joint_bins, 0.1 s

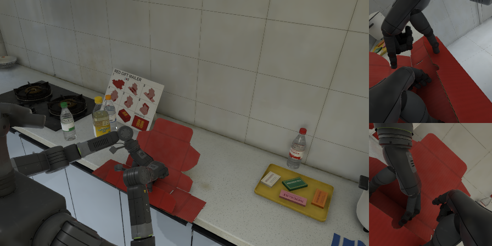R joints 35 13 -28 117 -1 -84 29, 554 -116 869, 36 1 -93, 93 4 36, 68, tips 17 -9 123, 15 104 124, 7 43 75, -10 40 66, -21 39 59. L joints 71 7 -51 55 81 -81 -53, 569 -25 817, -6 -2 -100, 0 100 -2, 85, tips 15 3 124, 21 -97 125, 5 -96 125, -12 -98 122, -27 -97 106. Torso joints 218. Base. Camera -220 -642 1702, 76 40 -51, 49 -87 4

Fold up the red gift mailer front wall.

124 129 127 136 123 128 129 178 128 128 128 128 128 128 128 128 128 128 128 128 128 128 128 128 128 128 128 128 128 128 185 128 128 128 128 128 128 128 128 128 128 128 128 128 128 128 128 128 128 128
